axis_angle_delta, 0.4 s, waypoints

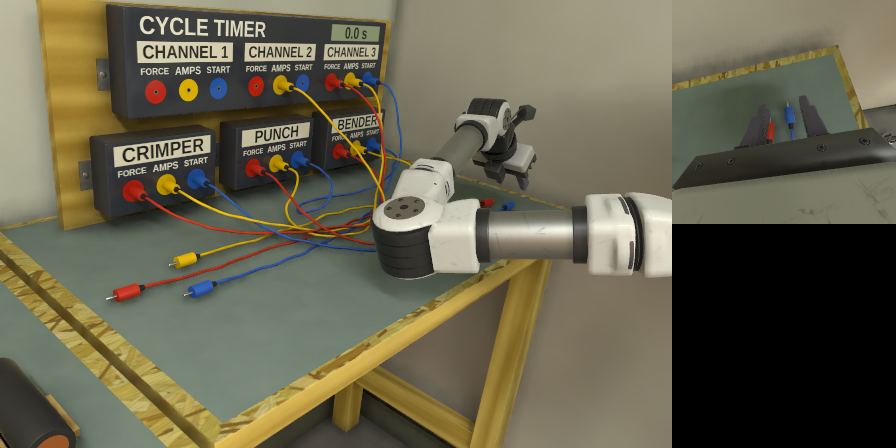R 486 -486 68, -27 -71 -65, -94 35 1, 42. Base. Camera 474 673 378, 29 -88 -38, -93 -35 9

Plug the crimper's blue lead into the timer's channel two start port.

position: 0.0 0.0 -1.4; rotation: 0.36 -0.13 -0.92 0.4
base: 0.0 0.0 0.0
